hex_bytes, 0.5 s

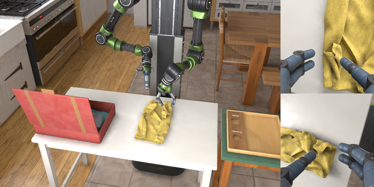R 30 1115 1734, 1 94 -33, 5 33 94, 41, tips 0 -29 145, 12 28 147, -12 28 147. L 153 1115 1531, 15 98 -13, -96 17 24, 46, tips 0 33 145, 12 -31 147, -12 -31 147. Base. Camera 1232, -1 56 83, 100 1 0

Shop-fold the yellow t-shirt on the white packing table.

7E65F894B762893907A358008008008008008008008008007DC82C88A78C7EA7FC7B1800800800800800800800800800800800800
